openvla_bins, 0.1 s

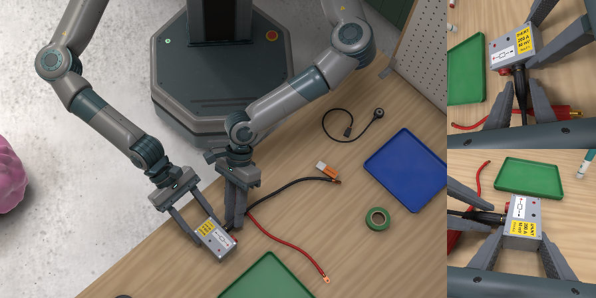R -45 210 1784, 56 78 28, -73 63 -27, 60. L 27 181 1790, -6 90 43, -60 -38 70, 29. Camera 1739, -1 -40 -92

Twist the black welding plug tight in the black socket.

128 128 128 128 128 128 99 129 129 127 146 113 134 57
